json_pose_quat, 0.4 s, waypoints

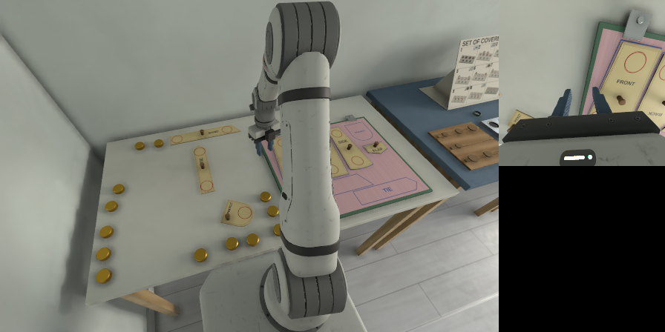R 551 -91 70, -8 -3 -100, 26 -96 0, 40. Base. Camera -4 129 718, 60 -17 -78, -28 -96 0
{"arm": {"position": [0.551, -0.091, 0.070], "rotation": [0.007, 0.990, 0.133, -0.043], "gripper": 0.040}, "base": [0.000, 0.000, 0.000]}

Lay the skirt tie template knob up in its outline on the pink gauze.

{"arm": {"position": [0.571, 0.059, 0.070], "rotation": [0.001, 0.981, 0.191, -0.018]}}
